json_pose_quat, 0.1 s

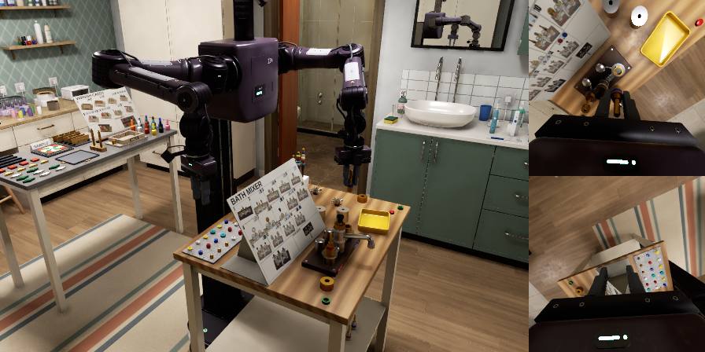R 208 -471 311, 0 0 -100, -96 29 0, 34. L 492 -33 253, 0 0 -100, 75 66 0, 21. Base. Camera 888 -1250 814, -48 79 -40, 86 51 -1
{"right": {"position": [0.208, -0.471, 0.311], "rotation": [0.000, 0.596, -0.803, -0.003], "gripper": 0.034}, "left": {"position": [0.492, -0.033, 0.253], "rotation": [0.001, -0.412, -0.911, 0.001], "gripper": 0.021}, "base": [0.000, 0.000, 0.000]}

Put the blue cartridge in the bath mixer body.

{"right": {"position": [0.205, -0.470, 0.312], "rotation": [0.000, 0.596, -0.803, -0.002]}, "left": {"position": [0.490, -0.032, 0.254], "rotation": [0.000, -0.413, -0.911, 0.000], "gripper": 0.016}, "base": [0.001, 0.000, 0.000]}
